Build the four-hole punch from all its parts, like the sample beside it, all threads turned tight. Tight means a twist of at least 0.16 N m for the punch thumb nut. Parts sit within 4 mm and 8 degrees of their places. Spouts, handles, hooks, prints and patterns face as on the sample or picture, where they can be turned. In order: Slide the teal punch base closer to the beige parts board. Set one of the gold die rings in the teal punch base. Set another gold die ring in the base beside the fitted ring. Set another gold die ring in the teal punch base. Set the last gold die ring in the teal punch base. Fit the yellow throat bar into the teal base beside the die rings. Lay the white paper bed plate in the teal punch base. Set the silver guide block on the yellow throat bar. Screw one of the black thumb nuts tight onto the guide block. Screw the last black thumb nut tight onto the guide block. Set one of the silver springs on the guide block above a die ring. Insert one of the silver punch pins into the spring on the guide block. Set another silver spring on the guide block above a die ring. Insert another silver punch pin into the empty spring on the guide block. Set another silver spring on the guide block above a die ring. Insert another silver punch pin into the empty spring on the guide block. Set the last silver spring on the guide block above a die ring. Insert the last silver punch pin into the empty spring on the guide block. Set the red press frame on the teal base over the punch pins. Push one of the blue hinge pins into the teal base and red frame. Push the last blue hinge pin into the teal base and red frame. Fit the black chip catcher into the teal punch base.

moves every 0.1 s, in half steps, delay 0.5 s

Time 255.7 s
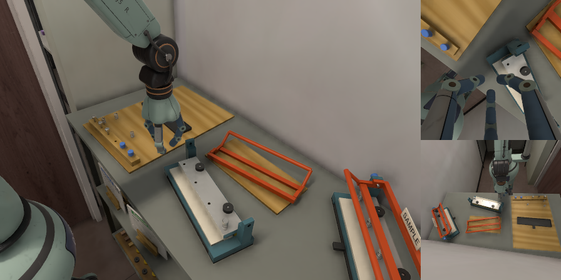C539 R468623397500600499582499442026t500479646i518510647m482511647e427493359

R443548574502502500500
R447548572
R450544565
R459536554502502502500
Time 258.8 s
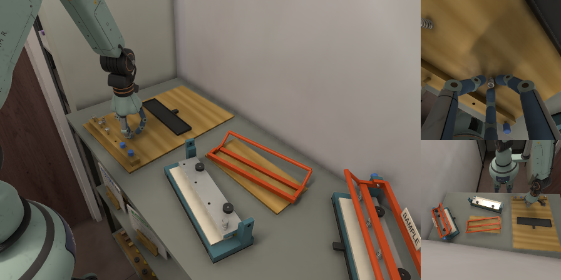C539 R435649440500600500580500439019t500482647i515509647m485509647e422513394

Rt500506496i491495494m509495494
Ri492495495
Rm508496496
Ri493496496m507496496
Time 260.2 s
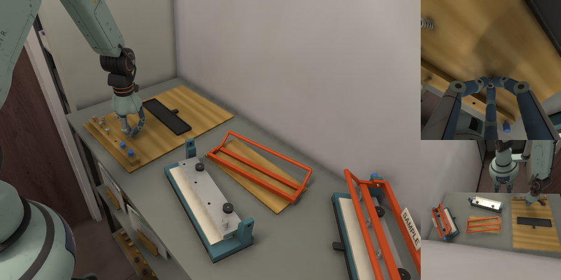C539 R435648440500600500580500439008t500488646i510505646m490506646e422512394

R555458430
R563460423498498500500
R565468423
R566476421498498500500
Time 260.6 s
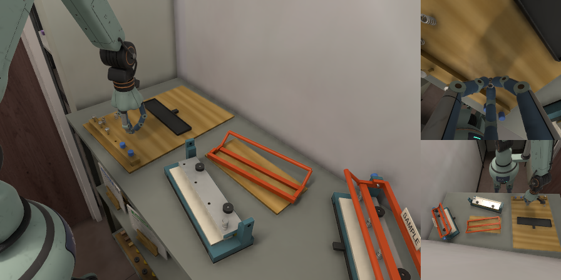C539 R438642437500600500580500439008t500488646i510505646m490506646e422508388

R568484417
R568492419498498500500
R568498419m507495496
R568502417498498500500
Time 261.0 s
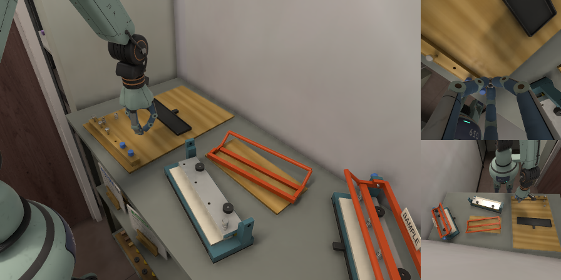C539 R450632422500600500581500441008t500488646i510505646m490506646e425500376

R568502417
R568504417498498498500
R568506417498498498500
R570508417498498500500
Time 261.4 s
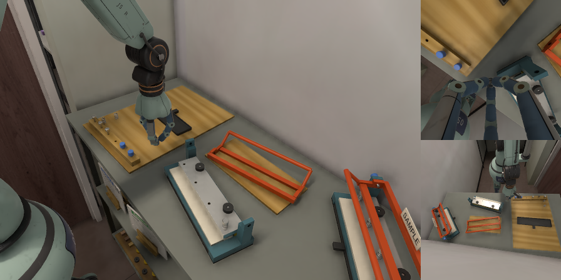C539 R465628404499600500581501442008t500488646i510505646m490506646e429496365

R566508421498498500500
R563510425
R550508439498498498500
R538506454
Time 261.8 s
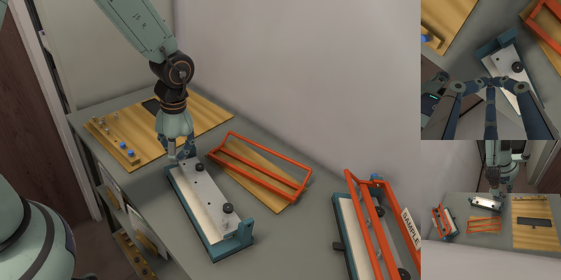C539 R480629386498600499582501443008t500487646i510505646m490506646e435497358

R523504474
R511502489
hold
R500500500
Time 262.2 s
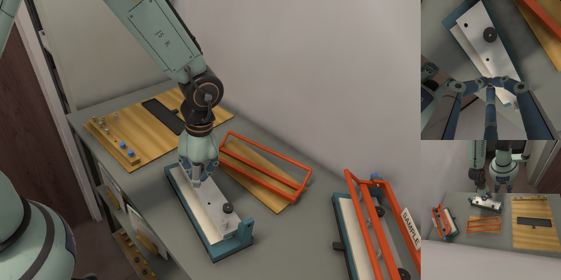C539 R494631369498600499583501444008t500487646i510505646m490506646e444499352

R500500500
hold
hold
R500506500
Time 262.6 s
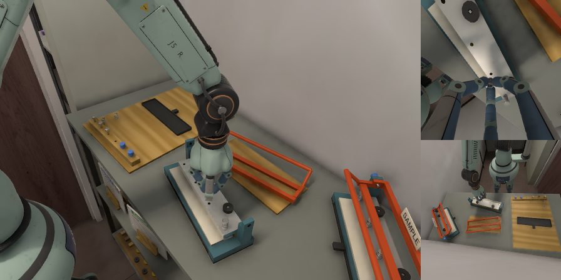C539 R500632362498600498583501444008t500487646i510505646m490506646e447501350

R500516500
R500526500
R502530500
R502522500
R500510500
hold
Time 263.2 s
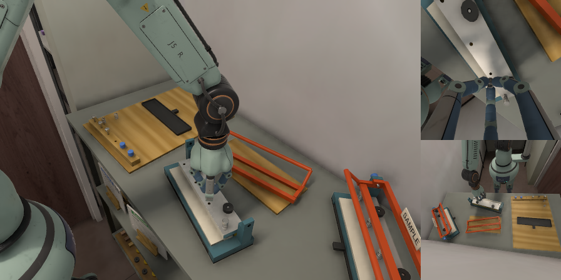C539 R500632362499600498583500444008t500487646i510505646m490506646e447501350

hold
R500500500
hold
hold
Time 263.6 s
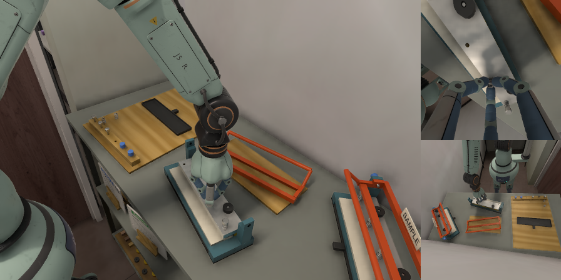C539 R500637362498600498583500444008t500487646i510505646m490506646e451504351

Rt500503499i496499498m503497498
Rt500501500i499500500m501500500
Rt500498500i502501500m498501500
Rt500496500i504502500m497502500
Rt500495500i504502500m496502500
Rt500497500i504502500m497502500
Rt500498500m497502500
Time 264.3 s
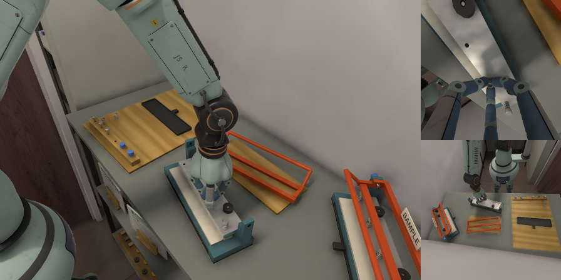C539 R500638362499600498583500444008t500487646i510506646m489506646e451504351

Ri502501500
Rt500499500
hold
Ri501501500
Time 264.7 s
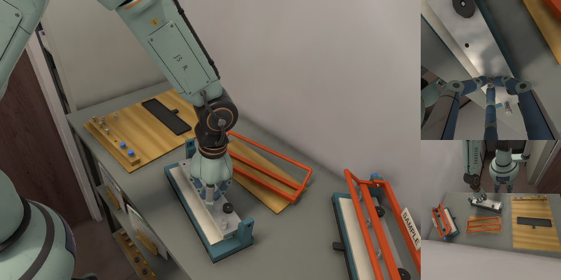C539 R500638362499600498583500444015t500484646i513507646m487508646e451504351

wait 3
R500496500t500498500i502501500m498501500
R496484502
R493474507
R482466518
R467460529
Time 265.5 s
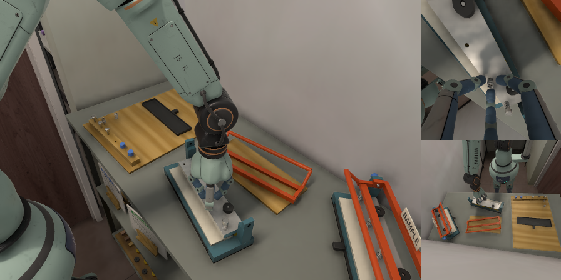C539 R500638362499600498583500444021t500481646i516510646m484509646e451504351

R450462545
R436470559500502502500
R428482566
R426490568502502500500
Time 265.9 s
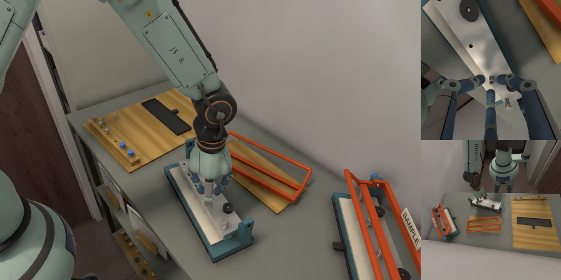C539 R499634363499600498583500444025t500479646i518510646m482510646e449502351

R425496570
R421500570
R423500570502502502500
R423500570
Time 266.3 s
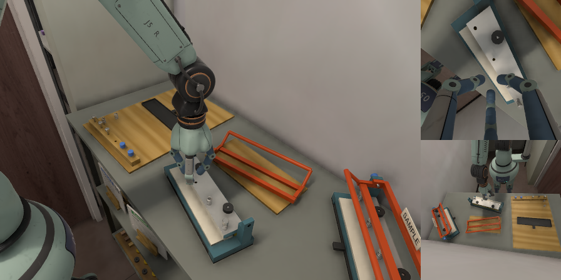C539 R487626374499600498583500444025t500479646i518511646m482510646e438496353

R421500572502502500500
R421500572
R421502574502502502500
R423504572
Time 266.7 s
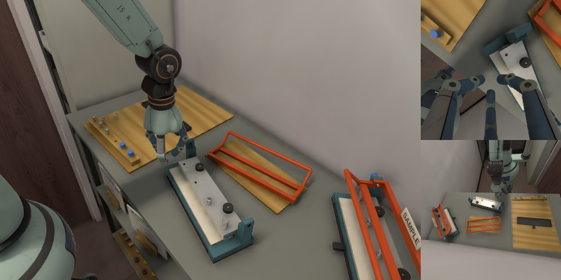C539 R470626389499600498582500443025t500479646i518511646m482510646e429493357

R423512572500502502500
R423520570
R424528568502502500500
R428532566
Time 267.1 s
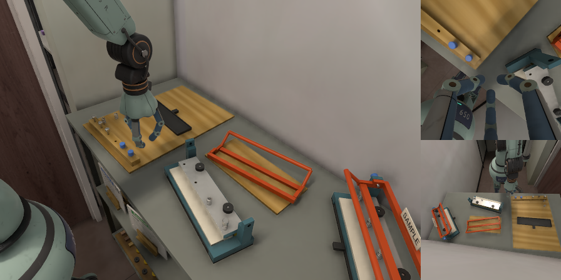C539 R453625404500600499581499442025t500479646i518511646m482510646e423493362

R430534565502502502500
R434534561
R445530550
R459522536
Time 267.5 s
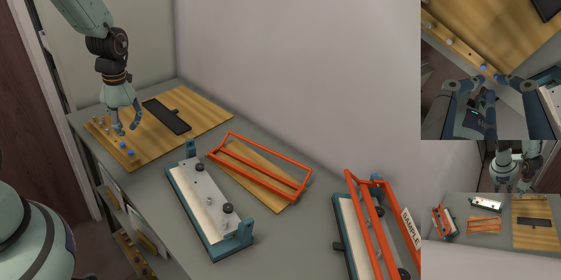C539 R436629420500600498581499441025t500479646i518511646m482510646e418495371

R476512523
R489504511
R496502504502502500500
hold
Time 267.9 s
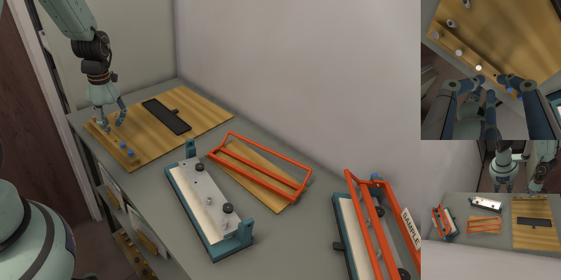C539 R421636433500600499580499440025t500479646i518511646m482510646e414501383

hold
hold
hold
R502504500
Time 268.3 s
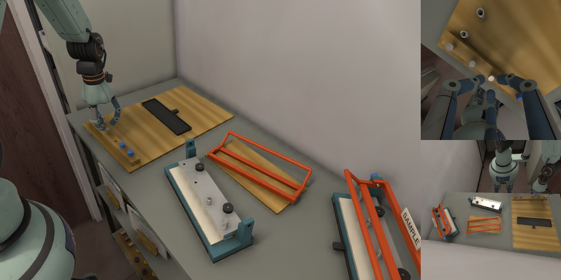C539 R416638438500600499580500440025t500479646i518511646m482510646e411504388

R502510500
R502518500
R502522500
R500520500
R500512500
R500506500
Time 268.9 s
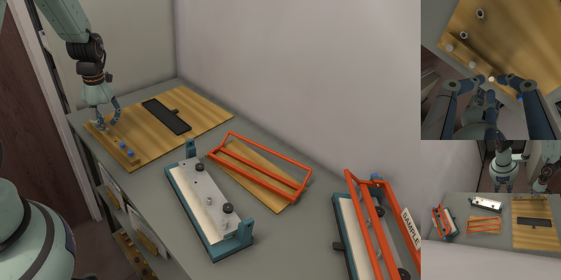C539 R416639438500600500579500439025t500479646i518511646m482510646e411504388

hold
hold
Rt500505500i496498500m504498500
hold
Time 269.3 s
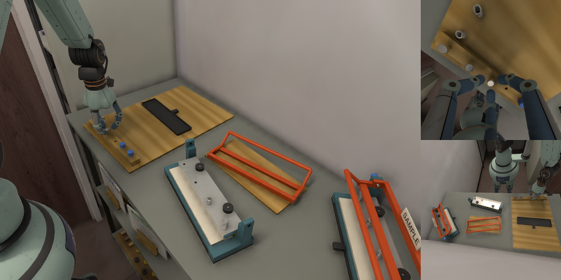C539 R416643438500600500579500439025t500479646i518511646m482510646e412506391

hold
Rt500505500i496498500m504498500
Ri496498500m504498500
Rt500505500i496498500m504498500
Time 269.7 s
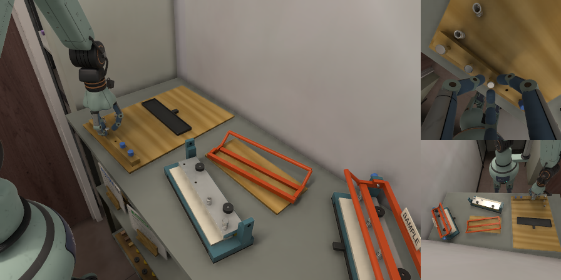C539 R416644438500600500579500439025t500479646i518511646m482510646e412507391

Rt500505500i496497500m504497500
Rt500502499i497498498m503498498
Rt500505497i493495496m507496496
Rt500508495i489493493m511494493
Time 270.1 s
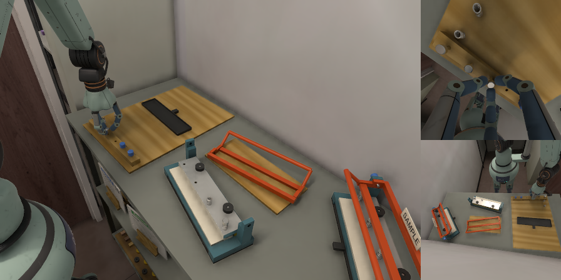C539 R416644438500600500579500439014t500486646i514508646m486508646e412507391

Ri489494494
hold
hold
R500498500
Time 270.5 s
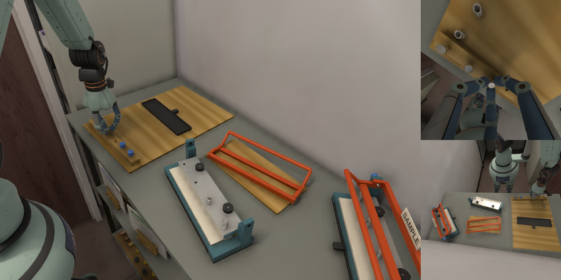C539 R416643438500600500579500439011t500488647i512507647m488507647e412507391

R500494500
R500488500
R500480500
R500470500
R502462498
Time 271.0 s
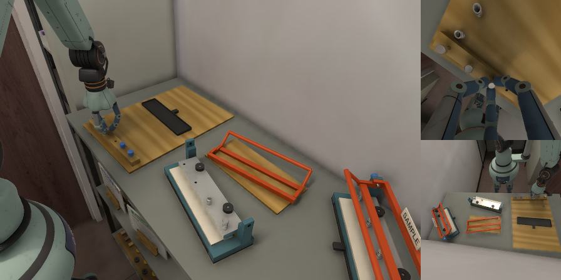C539 R416644438500600500579500439009t500488646i512507646m489507646e412507391

R509458493
R518458484
R535460468498498500500
R551462453
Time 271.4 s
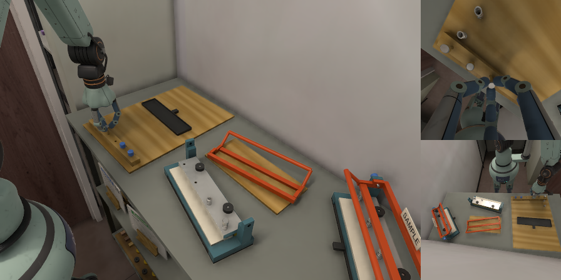C539 R416640438500600500579500439009t500488646i512507646m489507646e412505389

R565462443
R572464434500498500500
R575470430
R579474428
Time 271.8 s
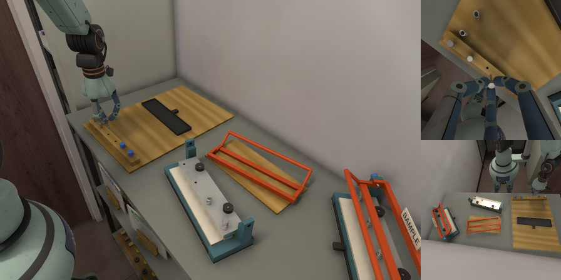C539 R419631435500600500580500440009t500488646i512507646m489507646e411500383

R579480428498498498500
R579488428
R581494427498498498500
R581500427
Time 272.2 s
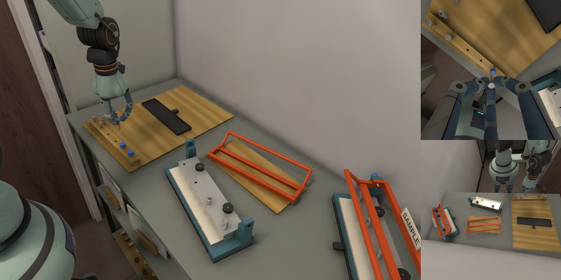C539 R434623422499600500581501441009t500488646i512507646m489507646e415494370

R581502427498498498500
R583502425
R583502425498498498500
R583504425
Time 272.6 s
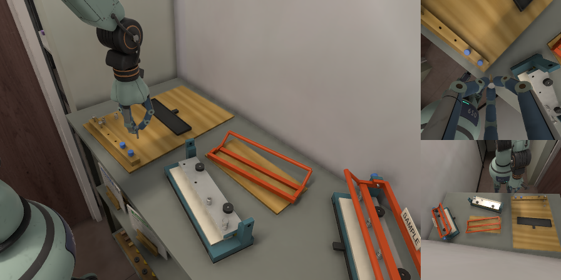C539 R451619406499600500581501442009t500488646i512507646m489507646e418491360

R581508427498498498500
R581510427
R579508430500498498500i489495494m509494495
R576510432
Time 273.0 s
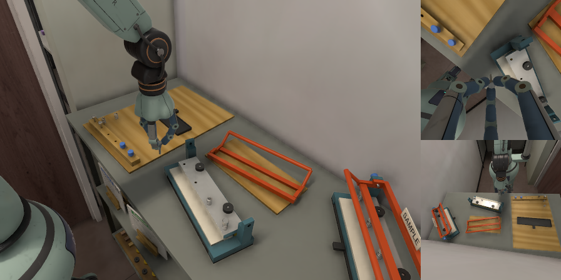C539 R469619390500600500582500443009t500488646i512507646m489507646e423491355

R563510443498498498500
R544506461
R528504477
R513502491
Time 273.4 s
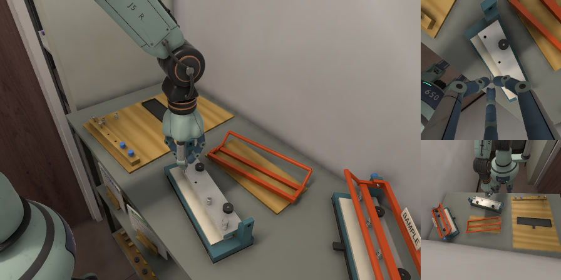C539 R487621374500600500583500444009t500488646i512507646m489507646e431493351

R504500498
hold
R500500500
hold
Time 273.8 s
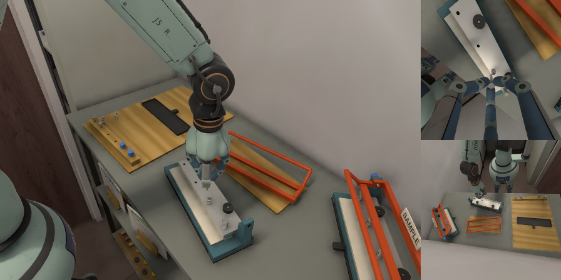C539 R499622363500600499583500445009t500488646i511507646m488506646e439496348

hold
R500504500
R500510500
R498518498500500498500
R498526498
R498526500498500498500
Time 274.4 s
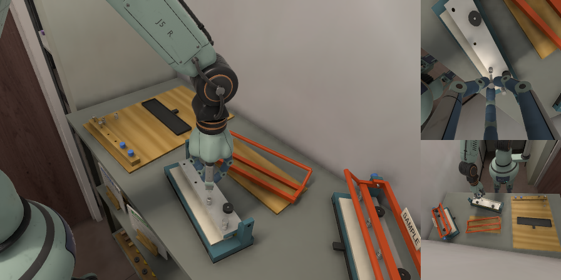C539 R500622362500600499583499445009t500488646i511507646m488506646e440497348

R500524500m510496495
R500522500
R500520500
R500518500
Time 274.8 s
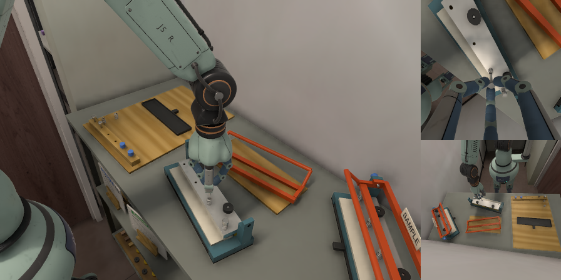C539 R500625362501600499583498445009t500488646i511507646m488506646e442497348

R500512500
R500508500
R500508500
hold
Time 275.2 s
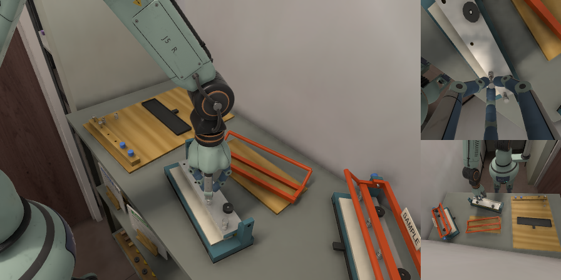C539 R500631362502600498583497445009t500489646i511507646m489507646e445499350

R498502500
hold
R500500500
hold
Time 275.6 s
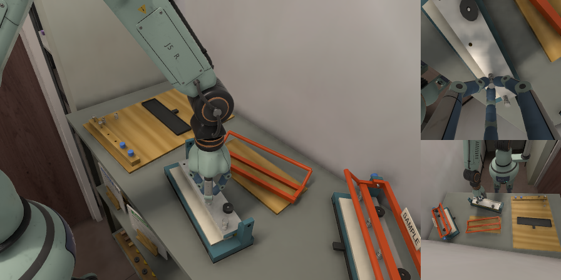C539 R500633362502600498583497445009t500489646i511507646m489507646e447501350

hold
R500502500
R500504500
R500508500
R500508500
R500506500
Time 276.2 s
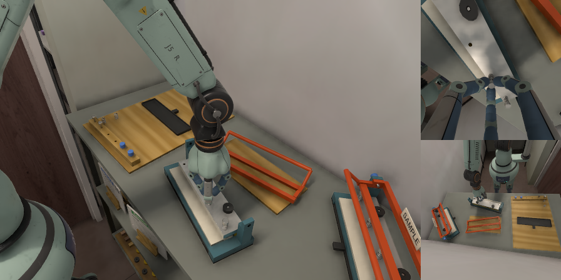C539 R500634362502600498583497445009t500489646i511507646m489507646e447501350

Rt500505497i492496495m507496496
Rt500502499i497499499m502499499
Rt500499500i501501500m499501500
Rt500497500i503502500m497502500
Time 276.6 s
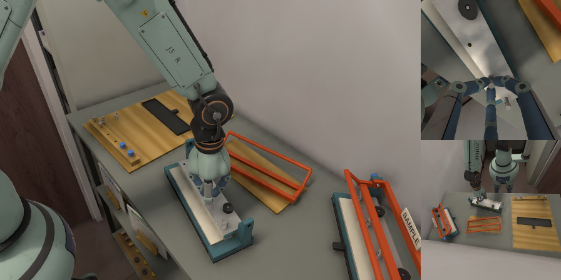C539 R500635362502600498583497445009t500489646i511507646m489507646e448502351

Rt500495500i504502500m496502500
Rt500493500i505503500m495503500
Ri503501500m497502500
hold
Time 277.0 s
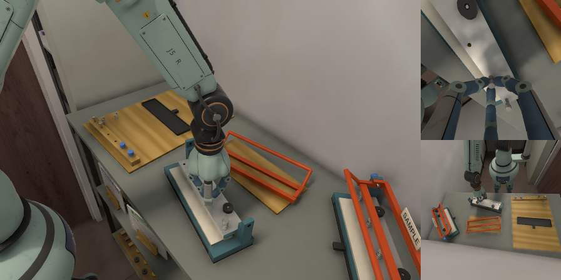C539 R500635362502600498583497445011t500488646i512507646m488507646e448502351

hold
hold
R500498500
R500494500t500499500i501501500m499500500
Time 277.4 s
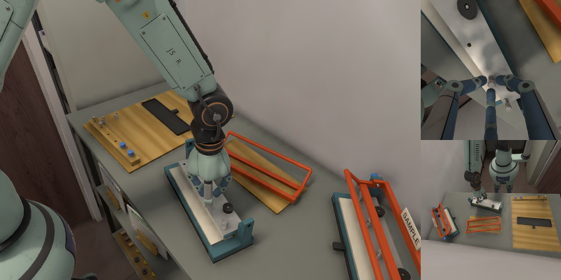C539 R500635362502600498583497445021t500482646i516510646m484510646e448502351

R496486504
R493476509
R482466520
R471460535
R457464553
R449472568502498500500
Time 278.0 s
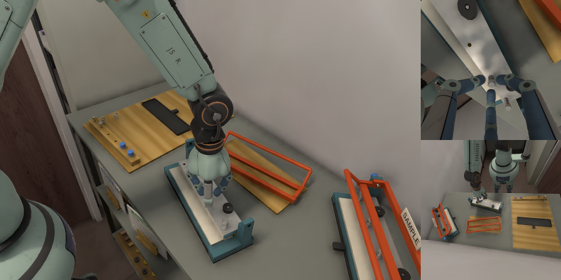C539 R500635362502600498583497445024t500480646i517510646m483510646e448502351

R441480576502498502500
R436488581
R432496583500498502500
R434500583
